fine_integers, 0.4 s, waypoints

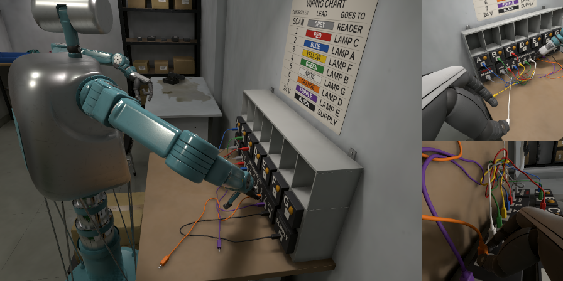R 490 -434 63, 61 -29 -74, 43 90 0, 4, tips 19 34 124, 16 60 125, 7 45 63. L 360 197 289, -23 -46 -86, -83 56 -8, 16, tips 15 -25 124, 16 -68 125, 6 -43 74. Base. Camera -150 -930 692, 57 69 -46, 78 -62 3
48959,-43433,6327,5384,23483,-2041,378,1938,3363,12353,1631,6023,12546,686,4460,6256,36040,19665,28897,12306,-23774,4321,1607,1508,-2471,12421,1553,-6834,12516,641,-4322,7405,0,0,0

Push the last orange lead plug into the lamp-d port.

47709,-41880,7986,5381,23450,-2051,1336,1688,2616,12402,1537,6715,12478,586,4328,7228,36006,19669,28915,12307,-23781,4319,1627,1493,-2449,12421,1542,-6812,12511,642,-4330,7388,-22,9,-3
